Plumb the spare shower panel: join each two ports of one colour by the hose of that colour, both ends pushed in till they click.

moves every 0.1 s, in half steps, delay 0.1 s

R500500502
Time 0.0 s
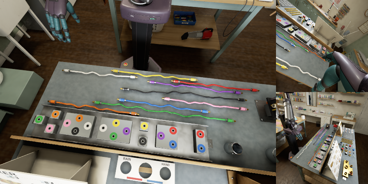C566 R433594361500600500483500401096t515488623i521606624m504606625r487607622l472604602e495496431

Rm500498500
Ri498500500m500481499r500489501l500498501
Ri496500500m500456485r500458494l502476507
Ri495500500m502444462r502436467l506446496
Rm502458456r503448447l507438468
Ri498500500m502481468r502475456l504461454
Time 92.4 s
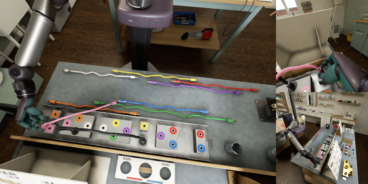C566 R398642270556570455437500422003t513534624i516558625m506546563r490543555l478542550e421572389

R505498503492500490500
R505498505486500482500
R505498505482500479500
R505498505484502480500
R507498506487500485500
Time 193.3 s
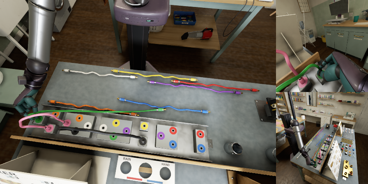C566 R383644281524570433406498465000t517538624i517556626m506545563r490542556l478542551e436545368

hold
R503522503
R503504503i506462477r500501500
R502494500t502528486i504472485m500500502r500500501l500499501
R502488500t499506497i500494496m500499503r500499503l501498505
Rt499490500i498510499m500499509r500498508l501498508
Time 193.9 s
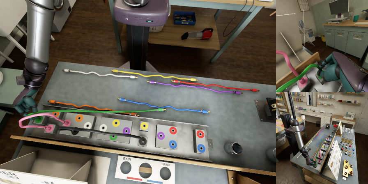C566 R383644281525571434406500465000t516537624i517556626m506545563r490542556l478542551e436543368

R501488506t499487500i498512499m500499505r500499505l501498507
R496484528t500486500i499513500m500500503
R498484555502502500500t499493500i499506500m500500502r500500502l500500502
R524482582510510502500t500499500
R562482598518520504500i500498500r500500502
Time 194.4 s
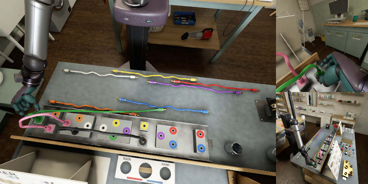C566 R382642285525572435406500465018t515524624i515570625m506544570r490541563l479539559e436540371

R600488593525530506500m500500502r500500502
R620492583531538507500m500500502
R622496567535540508500m500500502e700452417
R618496556536542506500e705476428
R612500546534540504500t500503500i500497500m500500501e716502437
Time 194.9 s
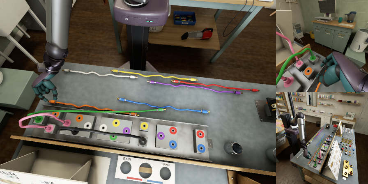C566 R401640303509583445401501486016t515525624i515569625m506543573r490541566l478539560e465524359

R611502534535540500500t501508499i501494499r500500499
R608500523533538497500t500502500i500498500r500499500
R610498511532540495500t501510498i501491498m500500499r500500499l501500499
R618498503535544492500t499499501i499502501m500500501r500500501l501500500e700592495
R629500493540550489500t500511497i501490497m500500499r500500499l500500499e663592507
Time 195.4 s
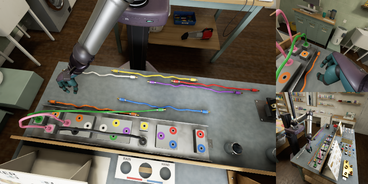C566 R423641312496594467401501516008t516530624i516564625m506543574r490540566l479539559e511530349

R634500488544554486500t499494501i499504501m500500501r500500501l500500501
R635502486545556482500t500495501
R634502488544556477500
R634504490541556474500
R634504488540556470500
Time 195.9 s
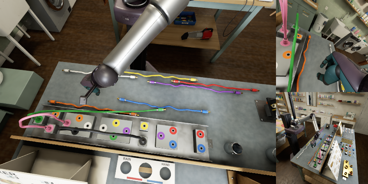C566 R452642311501600498415502553010t515529624i515564625m507543575r490540566l479539560e535545349

R634504488536556467500
R635506486533556462500
R637506484530556460500
R640506479526554457500
R646506474522554456500e449536474
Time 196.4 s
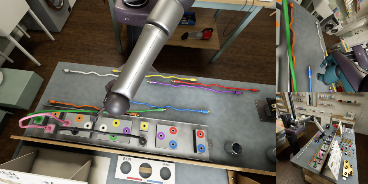C566 R482643309528594518445501583011t515528625i515565625m507543575r490540566l479539560e527551344

R648508464517554455500e442528476
R649508458514552456500e443526481
R642510455509546461500
R629516456508538467500
R600526468505526477500
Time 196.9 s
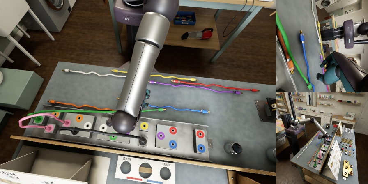C566 R515644300561579512480501598011t515528625i515565625m507543575r490540566l479539560e516557339

R567532478
R533526489
hold
hold
hold
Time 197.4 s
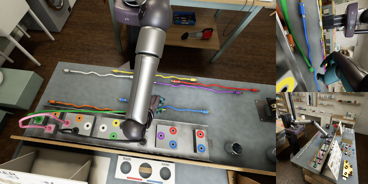C566 R529649295569572506491500600011t515528625i515565625m507543575r490540566l479539560e514564338

hold
hold
hold
R495500505
hold
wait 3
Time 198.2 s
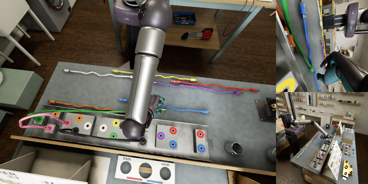C566 R529650295569572506492500600011t515528625i515565625m507543575r490540566l479539560e514564338

R499494512498490502500t500505499i500498500l500500499
R499488520497476503500t501515496i502488497m500500497r500500498l500500498
R501482531499460506500t501507498i501496499m500500499r500500499l500500499
R499480539498448510500t501514496i502487496m500500497r500500498l501500498
R503480542495440511500t499492502i499506502m500500502r500500501l501500501
R502478544495436511500
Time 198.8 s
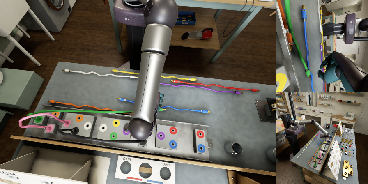C566 R529648300565574518472500596000t516539622i517557623m507543573r490540565l478539558e519562339

R503480542493432511500
R503480540493432511500e584480538
R503480540491432510500
R503480540492432508500
R502480537490432508500
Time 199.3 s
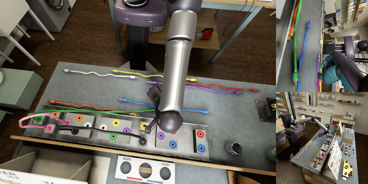C566 R529644310543580542430501571007t515531624i516563625m507543575r490540566l479539559e536557347

R502480537490432508500
R500480535488432506500
R500480535488432506500
R494478534489432504500
R491476531487432503500
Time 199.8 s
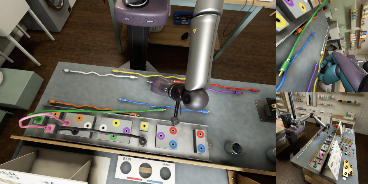C566 R528640317515585550404501527008t515530624i516563625m507543575r490540566l479539559e552546361

R484476517487432501500
R480480506487432501500
R478484491488432499500
R477488482488432497500
R479494477489432495500
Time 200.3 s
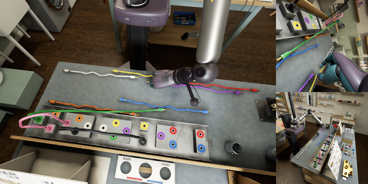C566 R524636320490590543403501476008t515530624i516563625m507543575r490540566l479539559e560534377

R481498475487432495500
R482502473487432493500
R482504471490434491500
R482506469490434491500
R483508467490432490500
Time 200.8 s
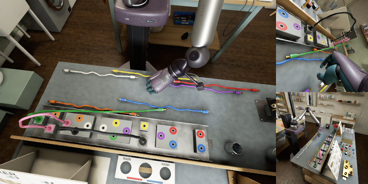C566 R520636313476593527427501432008t515530624i516563625m507543575r490540566l479539559e560527385

R483510467492432490500
R483512465492432488500
R484516463494432488500
R484518461495434487500
R485520460497436487500
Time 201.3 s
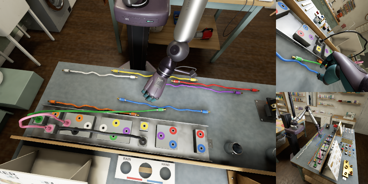C566 R516639305474596509470501405008t515530624i516563625m507543575r490540566l479539559e555522382

R484524461496444489500
R487534468498462491500
R489538475
R493530486498494498500
hold
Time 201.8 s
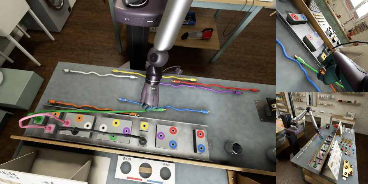C566 R514645296479598499506500400008t515530624i516563625m507543575r490540566l479539559e544523370

hold
hold
R500516500
R502534498
R502544498
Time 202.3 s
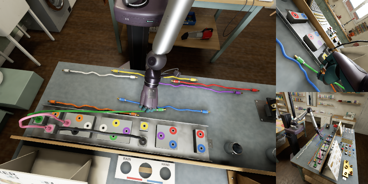C566 R513648295480598499506500400008t515530624i516563625m507543575r490540566l479539559e545525368

R500540500
R500526502
hold
hold
hold
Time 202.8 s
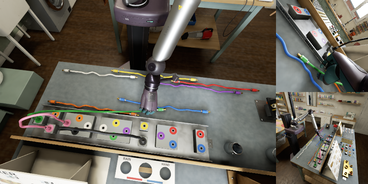C566 R514655295480598499506500400008t515530624i516563625m507543575r490540566l479539559e548533365

hold
R498502502
R498504502
R498508502
R498508502
R500508502
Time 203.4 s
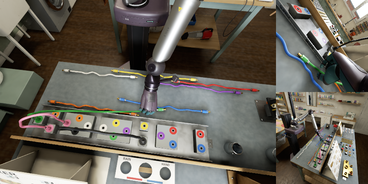C566 R514657295480598499506500400008t515530624i516563625m507543575r490540566l479539559e549534365

R500508502
R500508502
R498508502
R498508502
R497508503
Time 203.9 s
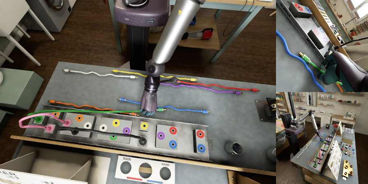C566 R514659295480598499506500400008t515530624i516563625m507543575r490540566l479539559e550536364

R497508503
R500506502
R500498502
hold
hold
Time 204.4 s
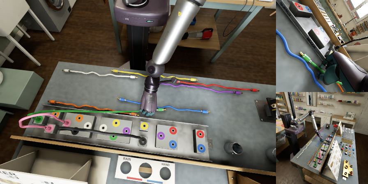C566 R514659295480598498506500400008t515530624i515563625m507543575r490540566l479539559e550537364

R497498503
hold
Ri499501500
Rt500504500i500496500
hold
Rt500504500i500495500
Rt500504500i500495500
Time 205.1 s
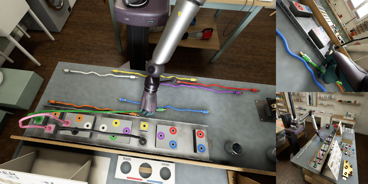C566 R514659295480598499506500400003t515533624i516560625m507543575r490540566l479539559e550537364

Rt500504500i501495500
Rt500504500i501494500
Rt500504500i501494500
Rt500505500i501493499
Rt500505500i501492498
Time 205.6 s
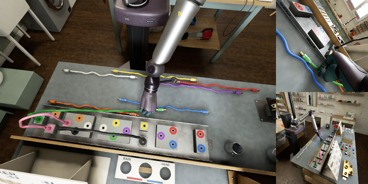C566 R514659295480598498506500400000t515537625i516555627m507543575r490540566l479539559e550537364

Rt500507500i500496499
Rt501508497i502490497m500500499
Rt502519493i504479492m500500497r500500498l500500498
Rt503529486i506469485r500500497
Rt504532485i507468483m500500497l500500497
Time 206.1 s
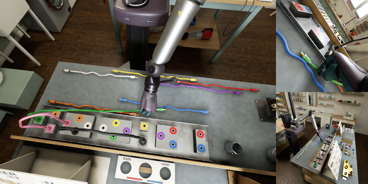C566 R514659295480598498506500400000t515537625i516553626m507544573r490540565l479539559e550536364

Rm500500497r500500497
Rm500500497r500500497l501501498
Rm500500497l501501498
Rm500500497r500500497l501501498
Rm500500497l500500498
Rm500500497r500501497l500500498
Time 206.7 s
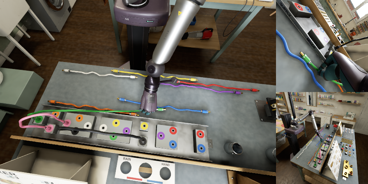C566 R514659295480598498506500400000t515538625i516554626m507544568r490540561l479540555e550536364

Rm500500497l500500498
Rr500501498l500501498
Rm500501498
Rr499501499l500501499
R497496503
R497478503r500501499
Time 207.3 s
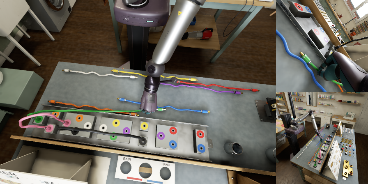C566 R514659295480598498506500400000t515538625i516554626m507544563r490541557l478541552e550536364

R498458508500496500500r500501499
R496438528500490500500
R491436555500482500500r500501499
R489454586500474500500
R487484600500472500500
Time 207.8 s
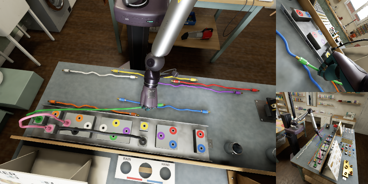C566 R513651299479598498511500401000t515538625i516554626m507545563r490542556l478542551e547527368

R488518590500476500500e530516513
R491540568500484500500e536544496
R493548539e532552487
R496542519502496500500e522546485
R496534507e514538485
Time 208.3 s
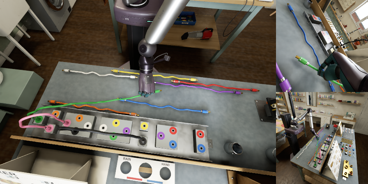C566 R511653315480598494526500404000t515538625i516554626m507545563r490543556l478542551e552530371

R497528503
hold
R500508502
hold
hold
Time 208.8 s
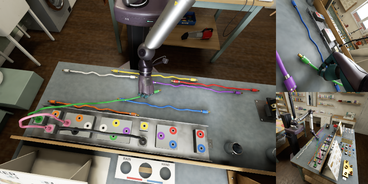C566 R511659316480598495527501404000t515538625i516554626m507545563r490543556l478542551e554535369

hold
Rt503530486i506469485
Rt502518492i503482492m500500503r500499502l500500501
Rt501499498i500502498m500498507r500498507l501498506
Rt499488499i497516499m500500508r500498506l501498507
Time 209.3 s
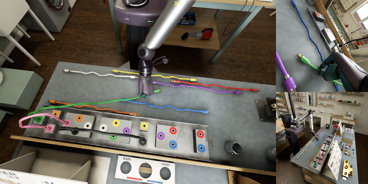C566 R511659316480598495527501404000t518538625i522553627m507544565r490542557l478542552e554535369

Rt495486500i493516499m500500506
Rt498486500i495514499m499500505r500500502l500499504
Rt499495500i498504500r500500502l500500502
Rl500500501
Rr500500502
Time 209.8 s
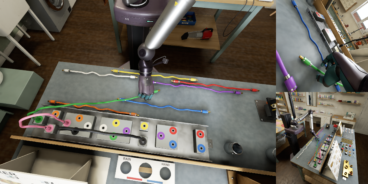C566 R511659316480598495527501404017t514524624i515570625m506543574r490541564l479539559e554536369

Ri500499500r500500502
R500490502
R503468503
R509448504498506500500i500499500
R515448506499522504500
R518462504498542508500
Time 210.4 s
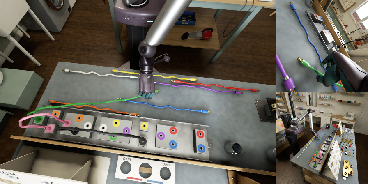C566 R512654316480598495525500403016t514525624i515569625m506543574r490541566l479539559e553531371

R516478504499558512500
R514488503499566514500t500501500i500498500
R510492502501570515500t501509498i501491498m500500499r500500499l500500499
R510494502503570515500t500502500i500498500m500501500r500500501l500499500
R508494500503570513500t501511497i501489497m500501499r500500499l500500499
